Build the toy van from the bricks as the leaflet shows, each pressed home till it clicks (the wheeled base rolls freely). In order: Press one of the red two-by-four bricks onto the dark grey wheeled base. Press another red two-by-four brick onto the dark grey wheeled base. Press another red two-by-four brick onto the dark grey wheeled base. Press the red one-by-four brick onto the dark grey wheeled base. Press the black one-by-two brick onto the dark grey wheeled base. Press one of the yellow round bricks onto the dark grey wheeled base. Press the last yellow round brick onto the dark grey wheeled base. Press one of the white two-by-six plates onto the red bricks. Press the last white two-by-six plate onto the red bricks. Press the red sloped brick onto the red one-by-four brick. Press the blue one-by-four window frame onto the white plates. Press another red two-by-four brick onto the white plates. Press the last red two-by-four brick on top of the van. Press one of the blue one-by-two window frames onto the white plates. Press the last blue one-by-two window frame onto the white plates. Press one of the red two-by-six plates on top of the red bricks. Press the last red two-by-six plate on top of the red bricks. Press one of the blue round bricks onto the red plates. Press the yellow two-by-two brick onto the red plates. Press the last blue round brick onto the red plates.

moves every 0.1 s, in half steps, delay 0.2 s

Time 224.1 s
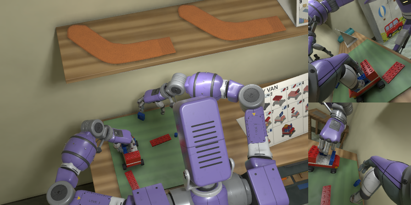C554 R494855499500600500403500524075t515502624i524591625m506592625r490540566e586796469 L466870458504600502403505477010t515467624i524441625m506442625r490457556e418825385

hold
hold
Lt501489497i499505499m500505498
Lt500500499i500501500m500501500
Lt500501500i500499500m500499500
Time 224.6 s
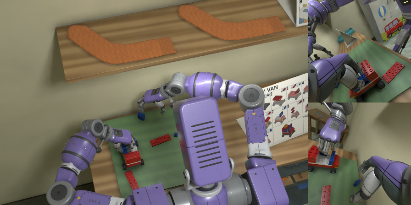C554 R494855499500600500403500524075t515502624i524591625m506592625r490540566e586796469 L465870458504600502403505477010t515467624i524441625m506442625r490457556e418825385

Lt500501500i500498500m500498500
Lt500501500i500498500m500498500
Lt500502500i500497500m500497500
Lt500507500i500493500m500492500r500501504
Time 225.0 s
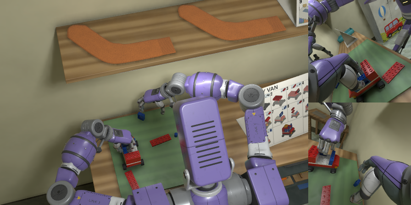C554 R494855499500600500403500524075t515502624i524591625m506592625r490540566e586796469 L466870458504600502403504477015t514469625i524439625m506439626r490457556e418825385

Lt500506500i500494500r500503506
Lt501503500r500503507
Lr500501505
Lr500500504
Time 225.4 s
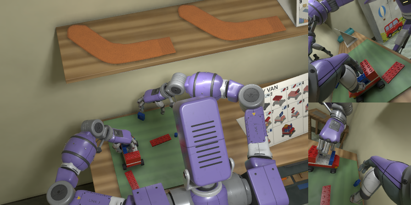C554 R494855499500600500403500524075t515502624i524591625m506592625r490540566e586796469 L466870458504600502403505477028t515475625i524432625m506432626r490460561e418825385

hold
L500492500r500500502
L500478500
L500474500
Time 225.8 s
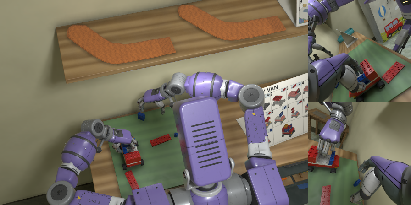C554 R494855499500600500403500524075t515502624i524591625m506592625r490540566e586796469 L466870458504600502403505477028t515475625i524432625m506432626r490460565e418825385

hold
L500496500
hold
hold
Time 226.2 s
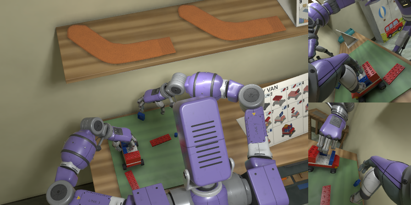C554 R494855499500600500403500524075t515502624i524591625m506592625r490540566e586796469 L465866458504600502403505477028t515475625i524432625m506432626r490460566e418824385

Lt500501500i500498500m500501499
Lt500509501i499489502m499508494
Lt500522502i497475502m499519478
Lt500531499i495469499m500523461
Lt500528497i493475496m500515460
Li497486497m501506476
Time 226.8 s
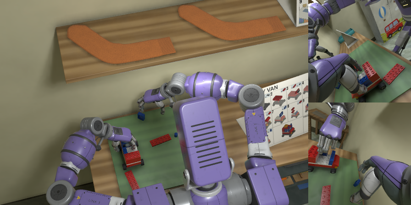C554 R494855499500600500403500524075t515502624i524591625m506592625r490540566e586796469 L465866458504600502403505477050t515495626i521408628m505452602r490460566e418824385

Lt500508498i496495498
Lm500500495
Lm500499496
hold
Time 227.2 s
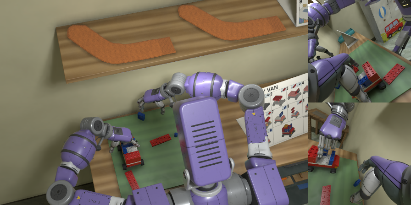C554 R494855499500600500403500524075t515502624i524591625m506592625r490540566e586796469 L466866458504600502403505477070t515512623i515396624m506457576r490460566e418824385

hold
R503502497 L499498502t500498501i500501500
R515508485500508500500 L504486514502492501500t500489502i500506501
R530514469500516500500 L510476532504482501500t500483501i500511500
R547522451500524500500 L518476555505472504500t500486500i500508499
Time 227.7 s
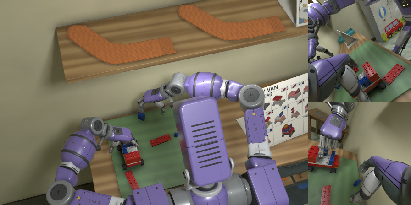C554 R495856498501600500403501525075t515502624i524591625m506592625r490540566e588795469 L466865459504600502403505475065t515509624i515402626m506456574r490460566e418823386

R559530438500528500500 L523486573505468504500t500491500i500505499
R563534431500532500500e555472482 L524496582505466504500t500490500i500507500e517496549
R566534429498534499500e555494489 L524504584507464504500t500486500i500512500e519494551
R563532431498534499500e552508492 L524508584507464504500
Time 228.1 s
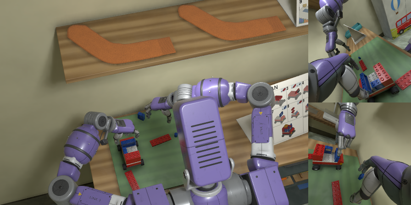C554 R505860488500600501409500540075t515502624i524591625m506592625r490540566e598787466 L469862471501600506409504458046t515494624i515410626m506456574r490460566e421823394

R560530436500530500500e545514494 L526512582507464504500t500490500i500510500
R548526447500520500500e537514496 L524516582505464504500t500492500i500511500
R536518460500512500500 L524520584505464504500t500500499i500504500
R519510478 L524526584507464506500t501492498i501511498m500500498r500500498
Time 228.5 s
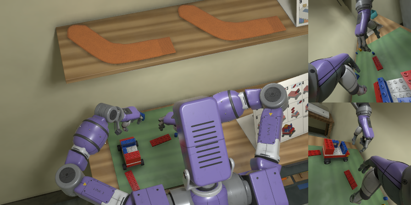C554 R518867474500600500420500560075t515502624i524591625m506592625r490540566e608790464 L474864488497600509422503437025t515480624i515424626m506456574r490460566e426822405

L524530582507464506500t500498500i500504500m501500500r499500500
R500502500498500499500 L524538577505468505500m500500501r500500501
L521544573503472505500i500501500m500500501r500500501
L514546552503480505500t501491498i501511497m500500498r500500498
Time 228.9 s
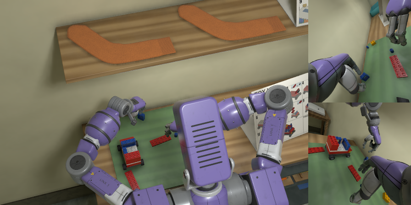C554 R521868470500600500422500562075t515502624i524591625m506592625r490540566e610791464 L479869505491599511440503420015t515475624i516433625m507457574r490460565e435824417

L510544532503488503500t500499500i499500500m500499500r501500500
L502528513m500500501r500500501
Lr500500501
L500502500
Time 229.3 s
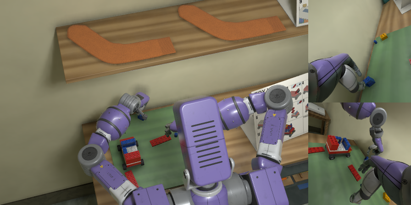C554 R521869470500600500422500562075t515502624i524591625m506592625r490540566e610791464 L481877514488599510450503413010t516472624i515436625m506456573r490460565e441827423

Li500499500
hold
hold
L498520499e501502502
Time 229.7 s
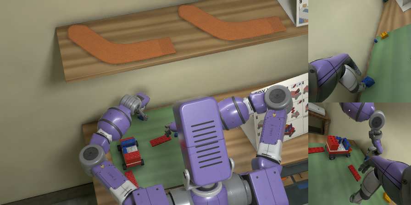C554 R521869470500600500422500562075t515502624i524591625m506592625r490540566e610791464 L482878514488599511450503413015t515474624i515432625m506457575r490460566e441828423

L498538501500498500500t500498500i500503500
L499536502t500495500i500505500
L500518500i500505500
Lt500496500i501505500
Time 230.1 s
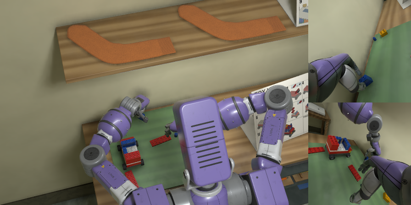C554 R521869470500600500422500562075t515502624i524591625m506592625r490540566e610791464 L481883515488599511451503413012t515472624i515434626m506457575r490460566e441829423

L500502500t500496500i501505500
Li501505500
Lt500496500i500505500
Lt500497499i500504499m500500499
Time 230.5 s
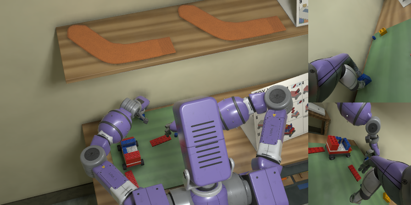C554 R521869470500600500422500562075t515502624i524591625m506592625r490540566e610791464 L481884515488599511451503413005t515468624i516440626m506457575r490460566e441830423

Lt501491497i501508496m500500497r500500498
Lt501486495i502513494r500500497
Li502513495m500500497r500500497
L503496497500502500500m500500497r500500497
L512484489498508499500m500500497r500500497
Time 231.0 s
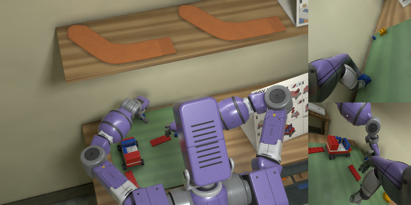C554 R521869470500600500422500562075t515502624i524591625m506592625r490540566e610791464 L481884515488599511451503413003t515467624i516442625m506456572r490460564e441830423

L526472476498516499500m500500497r500500497
L545474459498526499500
L558484448498532501500m500500497r500499497
L553502453498526501500
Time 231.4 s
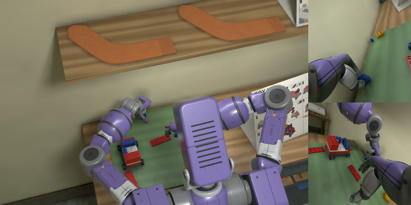C554 R521869470500600500422500562075t515502624i524591625m506592625r490540566e610791464 L487880510489599511442503419003t515467624i516441625m507456568r490460560e440828422

L540512463500518500500m500500497r500499498
L520514481500510500500
L508504494m500500497r500499498
hold
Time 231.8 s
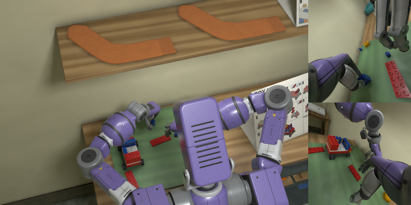C554 R521869470500600500422500562075t515502624i524591625m506592625r490540566e610791464 L495881503490599513431502427003t515467624i516441625m507456565r490459557e439829420

L500500500
L500502500
L501510498501498498500
L501516498501496496500e495500495
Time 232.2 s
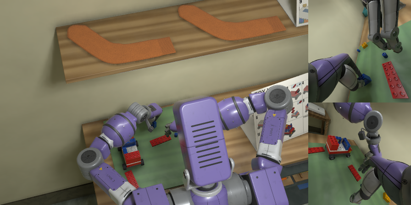C554 R521869470500600500422500562075t515502624i524591625m506592625r490540566e610791464 L495881502490599512431502428003t515467624i516441625m507456563r490458556e439830420

L499518498e497502497
L500512500
L500508500
hold
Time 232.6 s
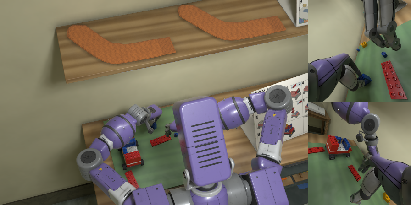C554 R521869470500600500422500562075t515502624i524591625m506592625r490540566e610791464 L495884502491599512432503427003t515467624i516441625m507456563r490458556e438830420

hold
Lt501490497i502510497m500499500r500499500
Lt500497499i500503499
Lt500501500i500499500m500501500r500501500
Lt500501500i500499500m500501500r500501500
Lt500502500i500498500
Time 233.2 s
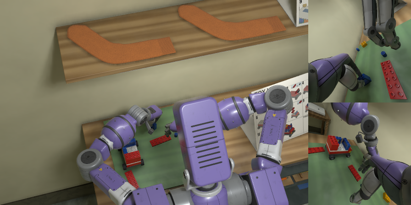C554 R521869470500600500422500562075t515502624i524591625m506592625r490540566e610791464 L495884502491599513432503427004t515468624i516441625m507455563r490457556e438830420

Lt500502500i499498500
Lt500506500i499493500m500500502r500500502
Lt500505500m500500504r500501505
Lr500501505
Li500498500m499500507r500501506
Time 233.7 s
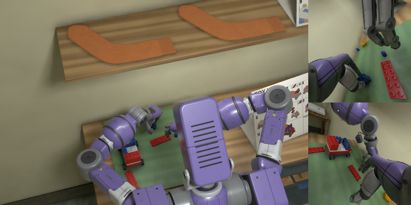C554 R521869470500600500422500562075t515502624i524591625m506592625r490540566e610791464 L495885502491599512432503427011t515472624i515435625m507456564r490458557e438830420

L500498500r500501505
L500490500r500501504
L500482500m500500502
L500486500m500500502r500500501
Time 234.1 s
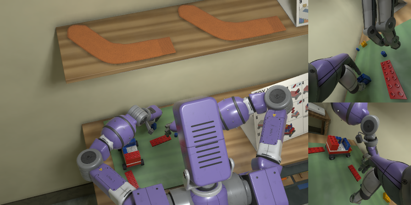C554 R521869470500600500422500562075t515502624i524591625m506592625r490540566e610791464 L495884502491599512432503427015t515474624i515431625m506457571r490460564e438830420

Lm500500502
Lr500500501
Lm500499501
hold
Lt500504501i500495501m500500505
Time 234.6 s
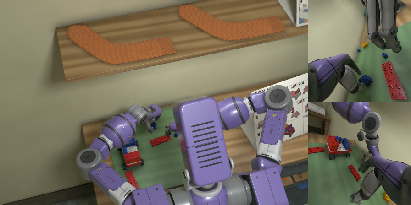C554 R521869470500600500422500562075t515502624i524591625m506592625r490540566e610791464 L495882502491599513432503427016t515475624i515431625m506456574r490460566e438829420

Lt500515502i501484502m499495523
Lt500528501i504472501m498472544
Lt501530499i507474499m499448544
Lt501523497i506480497m501444526
Li505490497m502466506
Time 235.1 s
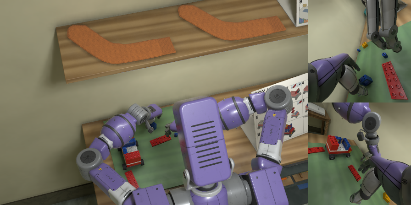C554 R521869470500600500422500562075t515502624i524591625m506592625r490540566e610791464 L495882502491599513432503427067t515500626i519405627m504431618r490460566e438829420

Lm502484500
hold
hold
Li500499500m500499500
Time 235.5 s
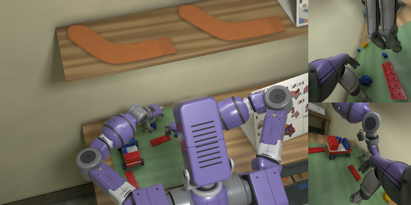C554 R521869470500600500422500562075t515502624i524591625m506592625r490540566e610791464 L495882502491599513432503427096t515512623i524394624m507394625r490460566e438829420

hold
L500496500499500498500t500491502i500509502m500504500
L498490501492502491500t500485501i500516501m500510500
L496482505487502486500t500485501i500514501m500512500
L496478507486502484500t499489500i500510500m500512500
L498482506487502486500t499489500i500511500m500512500
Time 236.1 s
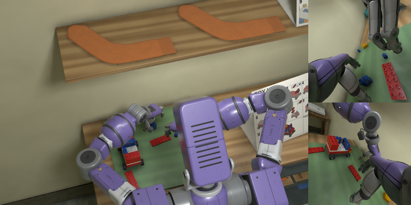C554 R521869470500600500422500562075t515502624i524591625m506592625r490540566e610791464 L495881502495599509432503427082t516501625i524407626m507401625r490460566e438829420

L499490502t500487500i500511500m500512500
Lt500488500i500510500m500512500
Lt500490500i500512500m500512500
Lt500491500i500511500m500512500
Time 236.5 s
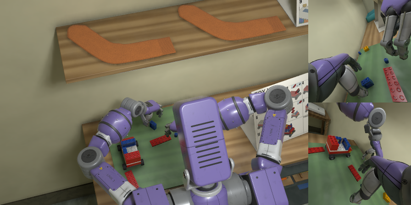C554 R521869470500600500422500562075t515502624i524591625m506592625r490540566e610791464 L495878503503600502431504428053t515486625i524420626m507416625r490460566e439829421

Lt500497500i500506500m500505500
Lt500497500i500503500m500505500
L498502499i500502499m500502499
Lt501494499i500504499m500504499r500499499
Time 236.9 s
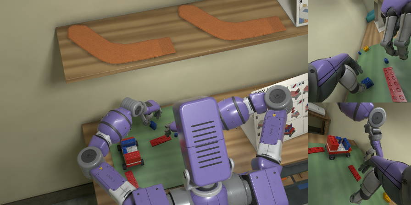C554 R521869470500600500422500562075t515502624i524591625m506592625r490540566e610791464 L495878503503600502431504428033t515478625i524431626m507428625r490460566e439829421

Lt500499500i500501500m500501500r500499500
Lt500495499i500502500m500502500r500500499
Lt500501500i500498500m500500501r500500501
L499502502
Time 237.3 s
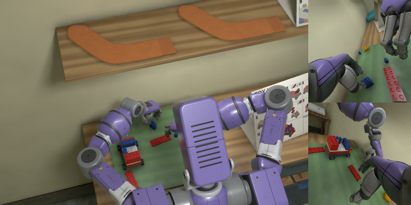C554 R521869470500600500422500562075t515502624i524591625m506592625r490540566e610791464 L495878502503600502431504428025t515473624i524434625m506432625r490460565e439829421

L500516500
L502534499t500499500i500501500m500502499
L502534499500502500500t500496500i500504500m500506499
L502520501
L500508500t500496500i500504500m500504500
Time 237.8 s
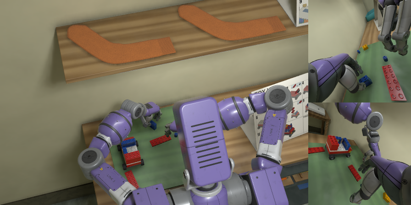C554 R521869470500600500422500562075t515502624i524591625m506592625r490540566e610791464 L495883503503600502431504428022t515472624i524434625m507435625r490459566e440832421

Lt500497500i500504500m500504500
Lt500497500i500504500m500504500
Lt500497500i500504500m500504500
Lt500496500i500504500m500504500
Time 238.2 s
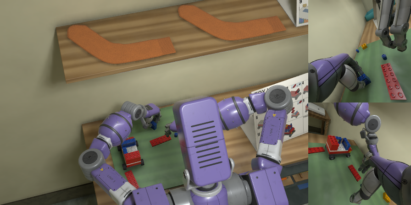C554 R521869470500600500422500562075t515502624i524591625m506592625r490540566e610791464 L495884502503600502431504428015t515469624i524439625m507439625r490459566e440832421

Lt500501500i500504500m500499500
Lt500496498i500501499m500501499r500500499
Lt501490497i499503499m499504498r500500497
L500498500t501484495i499504498m499506497
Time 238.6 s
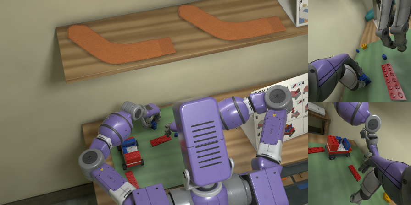C554 R521869470500600500422500562075t515502624i524591625m506592625r490540566e610791464 L495884502503600502431504428014t515469624i524441625m507440625r490459566e440832421

L501482498500504500500t501486496i499506498r500500497
L497460495500508500500m500506498r500500497
L492440485500516500500
L485426471500524500500r500500497e480466488
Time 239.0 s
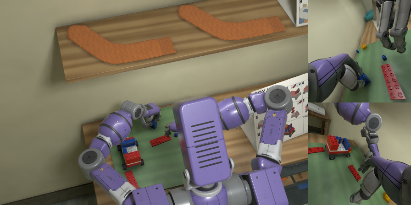C554 R521869470500600500422500562075t515502624i524591625m506592625r490540566e610791464 L495880502503600502429504430011t515467624i524440625m506441625r490459562e439831421

L478422452500528500500m500507497e468460474
L471430440498528499500r500499497e464468465
L466438428498528499500
L466448424498528499500
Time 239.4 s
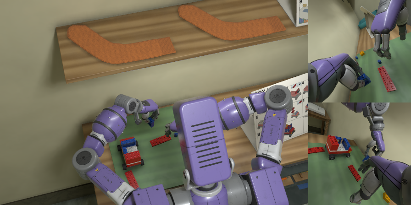C554 R521869470500600500422500562075t515502624i524591625m506592625r490540566e610791464 L490864491503600502416504446011t515467624i524440625m507441625r490459559e434824416

R500500500 L463458419498528499500r500499498
L460464414498530499500
L462478416498526499500
L462490416498522499500
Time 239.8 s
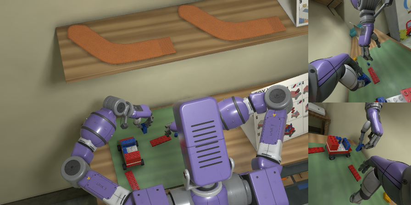C554 R521869470500600500422500562075t515502624i524591625m506592625r490540566e610791464 L483856477504600501408504461011t515467624i524440625m507441625r490458557e426821405

L471510434498516501500
L479522457498510501500
L491522481
L496510493498502499500
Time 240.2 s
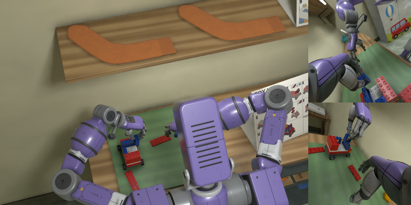C554 R521868470500600500422500562075t515502624i524591625m506592625r490540566e610791464 L477857463503600501404503473011t515467624i524440625m507441625r490458556e421822395

L501502498
hold
hold
hold
L500516500e499500498
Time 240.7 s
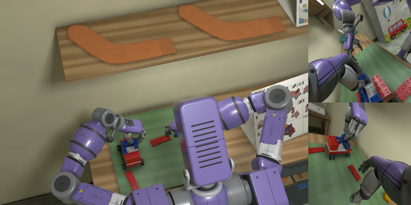C554 R521869470500600500422500562075t515502624i524591625m506592625r490540566e610791464 L477858462503600500404503474011t515467624i524440625m507441625r490458556e421823394

L502530499502500499500e498504493
L501536498
L501530498
L501528498
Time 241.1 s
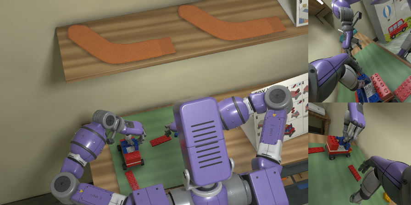C554 R521868470500600500422500562075t515502624i524591625m506592625r490540566e610791464 L477862462504600501404504474011t515467624i524440625m507441625r490458556e420823393

L501524498
L501518498
L501512498
L501510498
